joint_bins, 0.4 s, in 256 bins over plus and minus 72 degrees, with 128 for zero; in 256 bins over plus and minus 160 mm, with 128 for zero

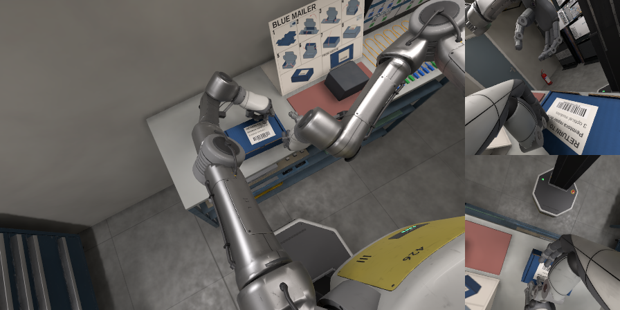R joints 77 38 -94 134 50 -90 -44, 513 -67 1078, 82 -23 -52, -48 21 -85, 49, tips 13 18 134, 24 84 135, 6 84 135, -11 84 131. L joints 72 12 -115 24 -9 81 55, 622 -35 956, -16 -20 -97, 60 76 -26, 0, tips 22 -48 87, 19 -50 134, 7 -47 81, -11 -43 71. Torso joints 893. Base. Camera 246 238 1786, 35 -11 -93, -47 -88 -7

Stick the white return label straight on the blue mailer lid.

128 128 128 129 128 127 129 120 128 128 128 128 128 128 128 128 128 128 128 128 137 148 135 167 123 109 138 0 128 128 128 128 127 129 128 128 128 128 128 128 128 128 128 128
